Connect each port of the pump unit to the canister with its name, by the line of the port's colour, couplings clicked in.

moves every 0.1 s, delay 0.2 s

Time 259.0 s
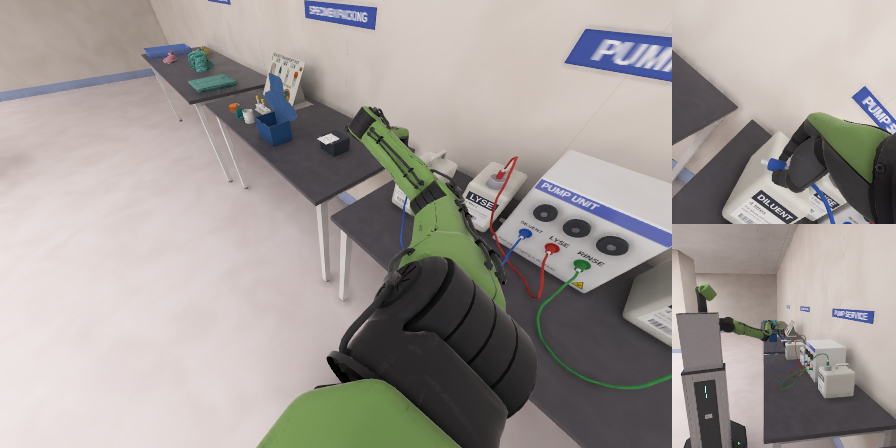C548 R553599424537593508567468567005t517532624i516560626m506545563r490543556e556580341 E450548

R520485497486493489500
R520489496486493489500t500513496
R519493496486494490500i502487496
R518498497486494491500
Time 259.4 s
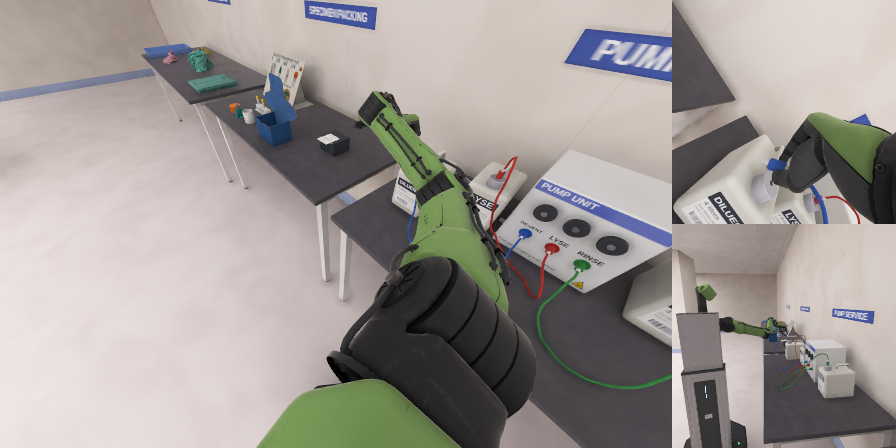C548 R563591423551586495553473580005t517532624i516560625m506545563r490543556e558575342 E450548

R518501497486494491500
R516503497487495492500
R514504497488496493500
R512505498490496494500
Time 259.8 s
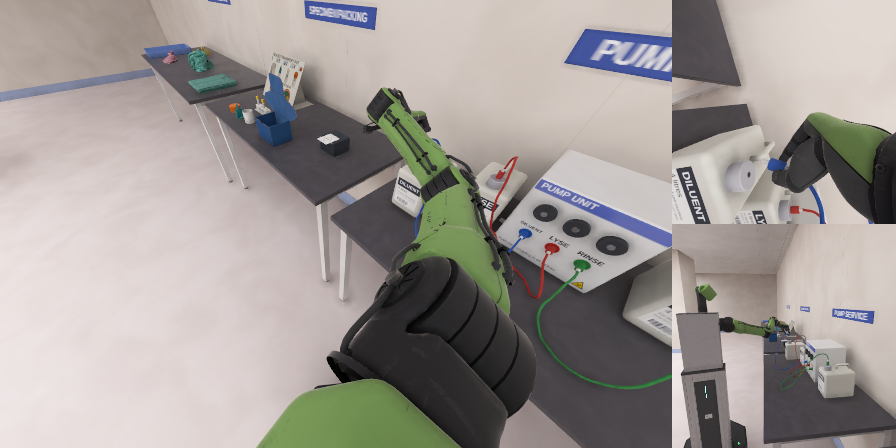C548 R571590421564575483543484589005t517532624i515560626m506545563r490543556e560574342 E450548

R511505498491497495500t499512496i502488496
R508504499493497497500
R506503499495498498500
R503502499497499498500
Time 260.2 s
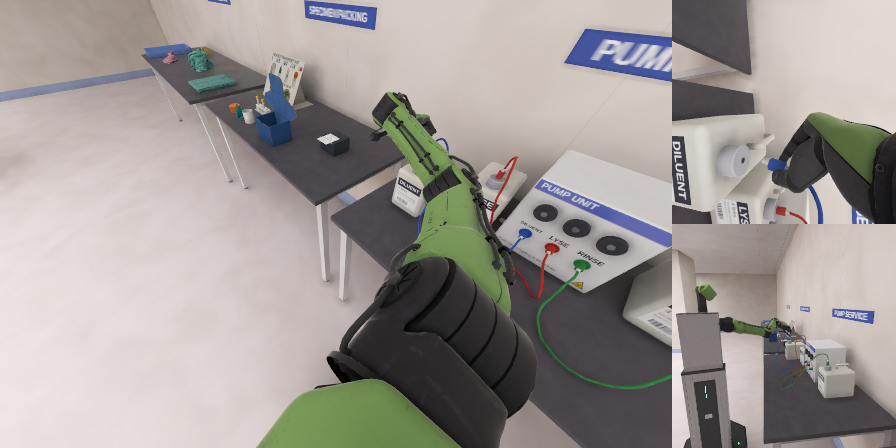C548 R577592420571567476537495593005t516533624i515560626m506545563r490543556e560574341 E450548

hold
R500499499500500500500
hold
R500500500
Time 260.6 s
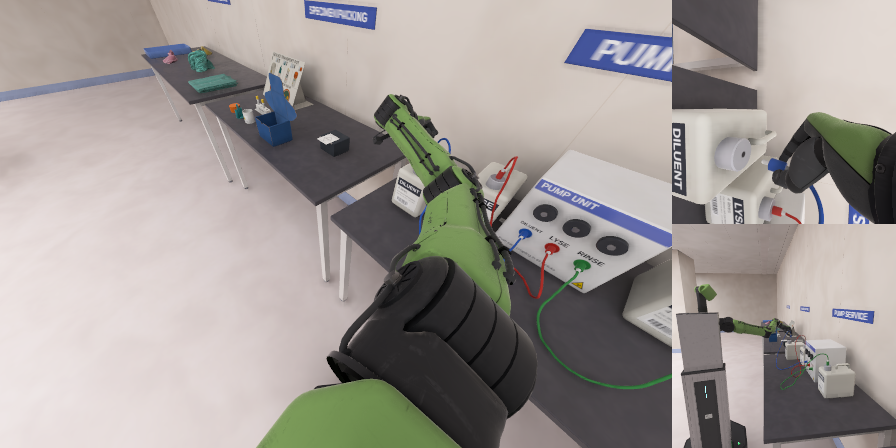C548 R578593420572564475535497594005t516533624i515560626m506545563r490543556e560574341 E450548

hold
hold
R489503500500498501500
R481506500501497502500
R486507500
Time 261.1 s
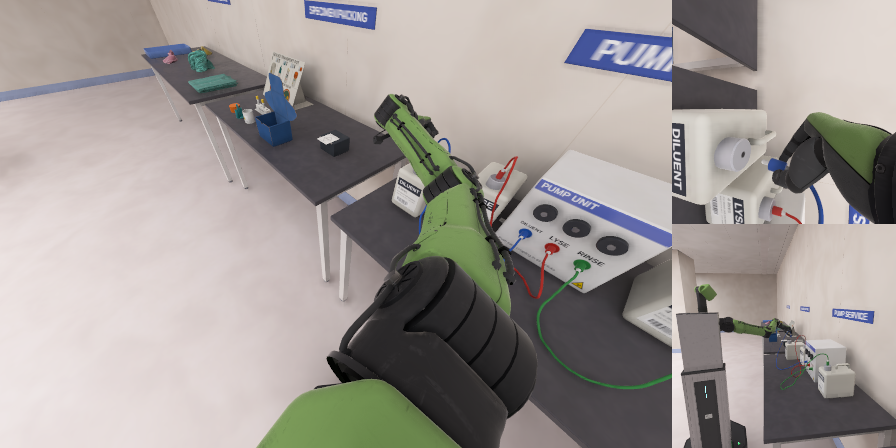C548 R578593420572564475535497594005t516533624i515560626m506545563r490543556e560574341 E450548

R495506500
R499506500
R500506500t498512496i502487495
R500505500
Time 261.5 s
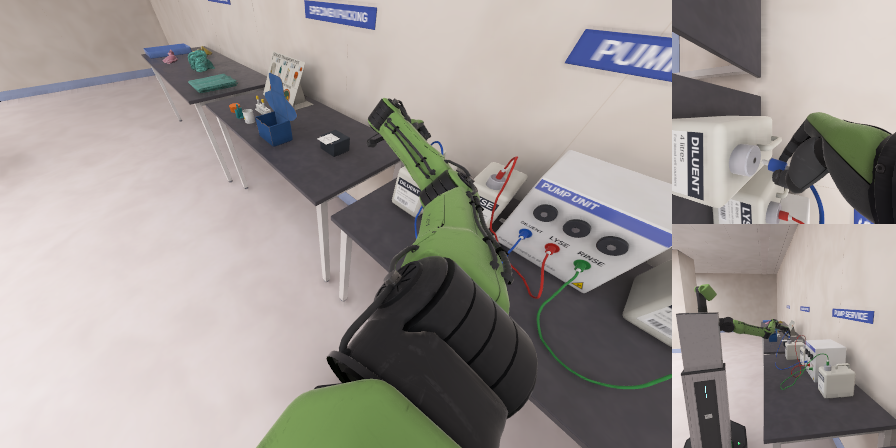C548 R573596420572566477533497595005t516533624i515560626m506545563r490543556e559577341 E450548

R499503500
R500503500t501515495i503486495
R500503500t502516495i503484495
R500502500t502517494i503484494
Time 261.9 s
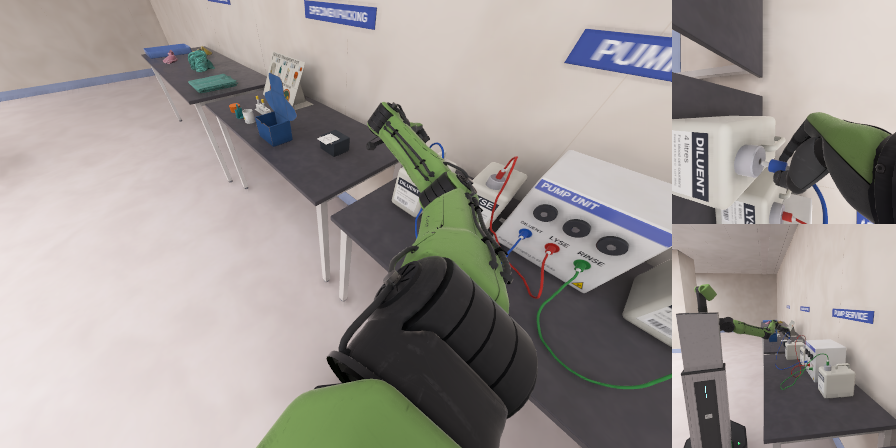C548 R573598420572566477533497594005t514532624i516560625m506545563r490543556e559577341 E450548

R500502500
R499502500500500500500t502516495i502484494
R499502501500500501500
R500503501
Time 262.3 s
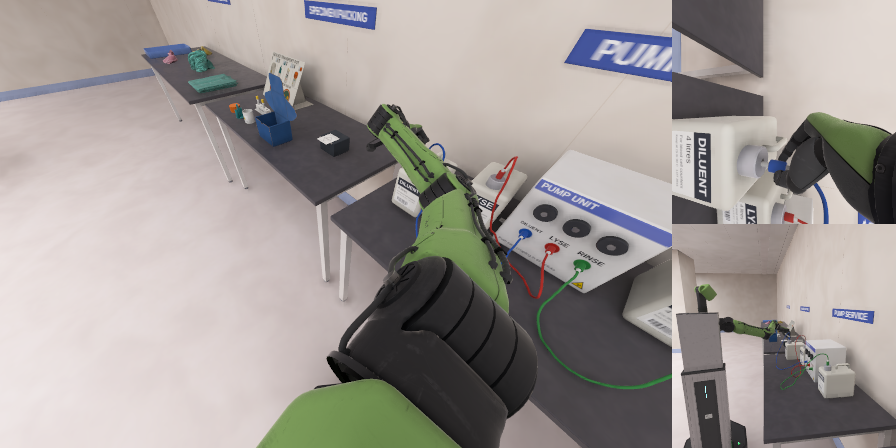C548 R573599420572566477533497594005t514533624i517560625m506545563r490543556e559578341 E450548

R500503501t503519494i502482493
R500503501t504522492i503479491
Rt505525490i504476489
Rt506527489i505473488
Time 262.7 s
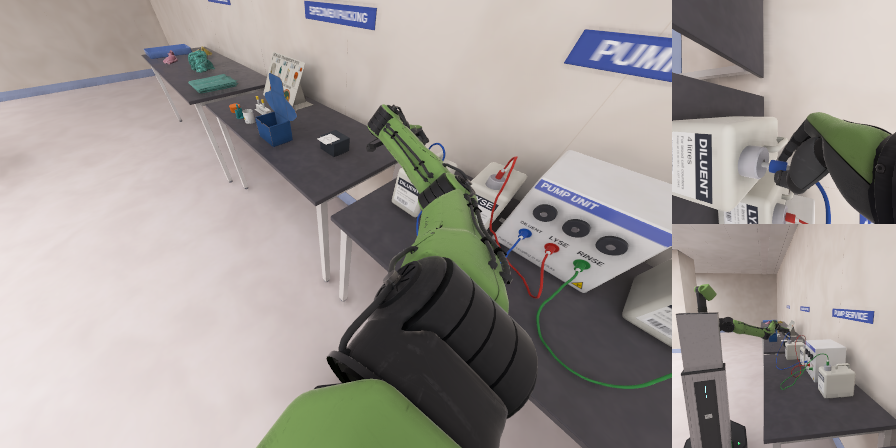C548 R573600420571567477533497594004t513533624i516560625m506545563r490543556e559578341 E450548

Rt507529487i505471486
Rt507531486i506470485
Rt507529487i506471486
Rt507527489i505473488
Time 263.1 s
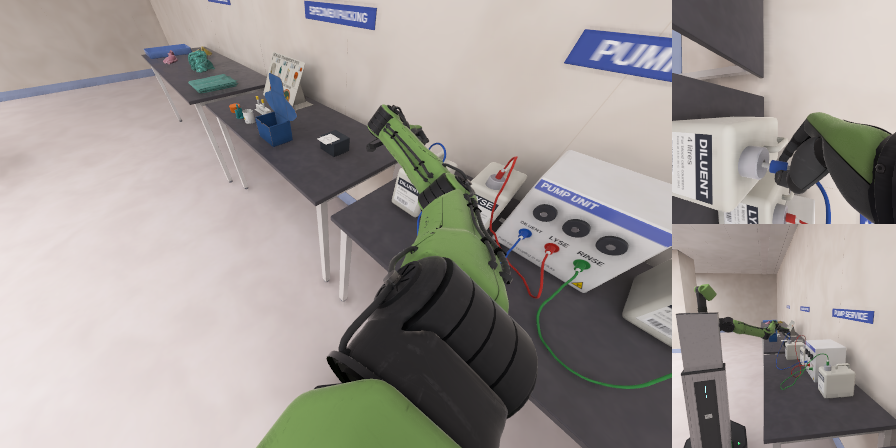C548 R573600420571567477533497594004t513534624i516560625m506545563r490543556e559578341 E450548

R500500501t507525490i505475489
R500498502t507524490i505476489
R502497502t506523491i504477490
R502496502500500500500t503517494i503483494
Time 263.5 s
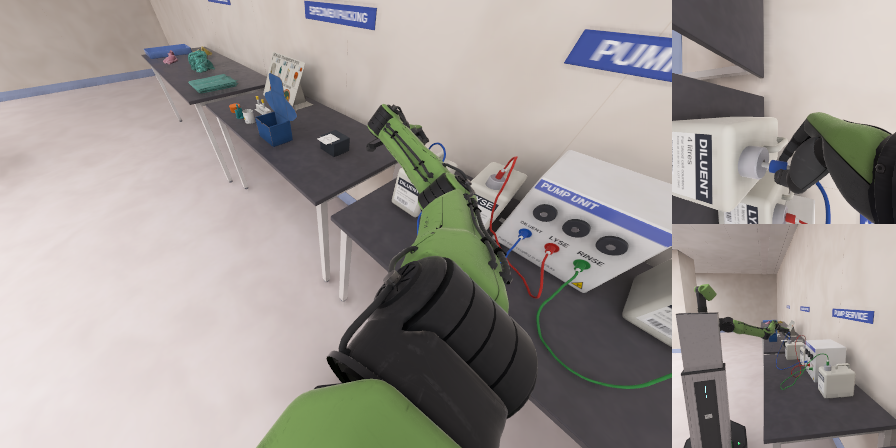C548 R573599421571567477532497595004t515533624i516560625m506545563r490543556e558578341 E450548

R501496501t501510497i501490497
hold
hold
R500500500
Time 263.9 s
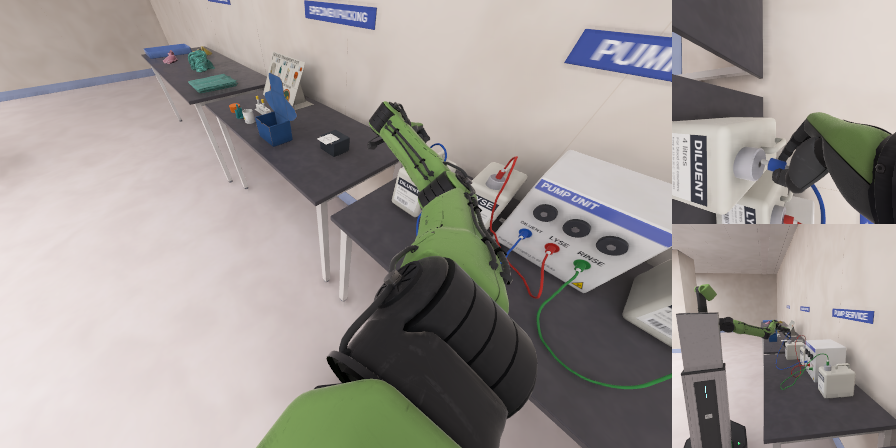C548 R574598421571567478532497595005t517533624i516561626m506545563r490543556e558577341 E450548

Rt500512496i502488496
Ri502487495
Rt500513496i502486495
Rt500514496
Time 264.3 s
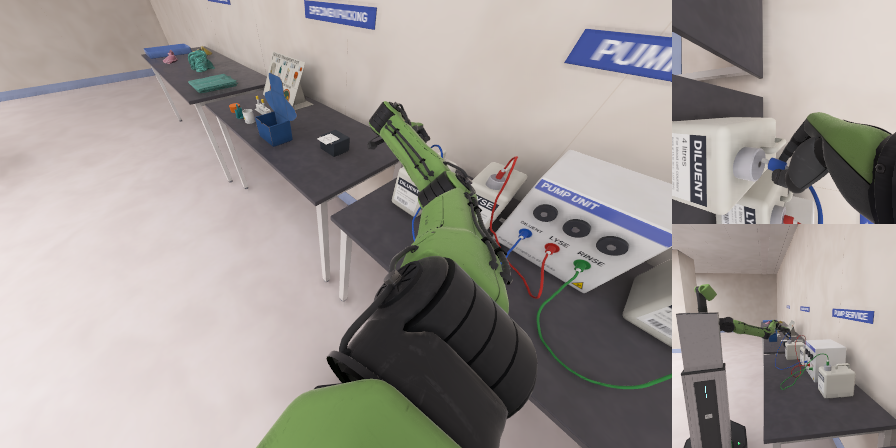C548 R574598421571567478532497595005t517533624i516560626m506545563r490543556e558577341 E450548

Rt500516495i503484495
Ri503484494
R500500498
R501500497500501499500t499514495i502484494
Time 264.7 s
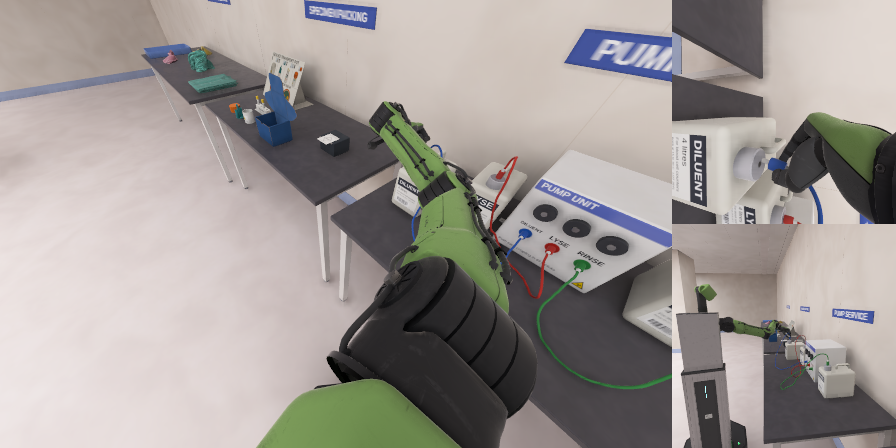C548 R574598421571567478532497595004t517533624i516561626m506545563r490543556e558577341 E450548

R501500497499501499500
R501500497
hold
hold
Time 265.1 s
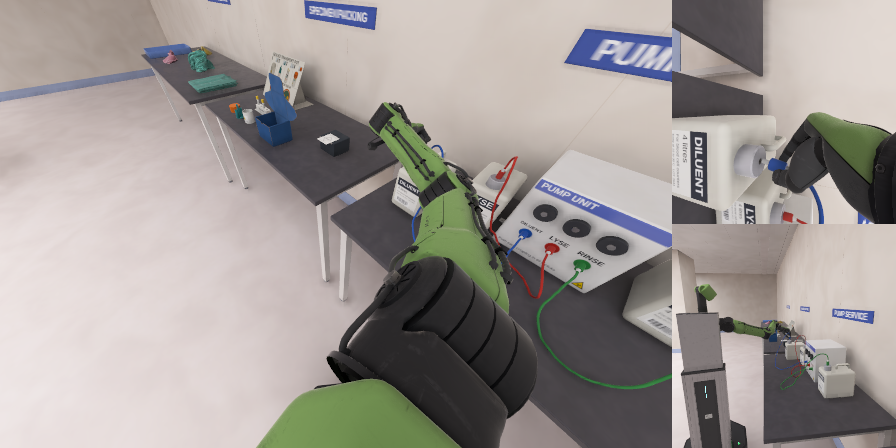C548 R574598420571566476533498594005t516533624i516560625m506545563r490543556e559577341 E450548

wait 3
R500501500
hold
R499502499
R499502499
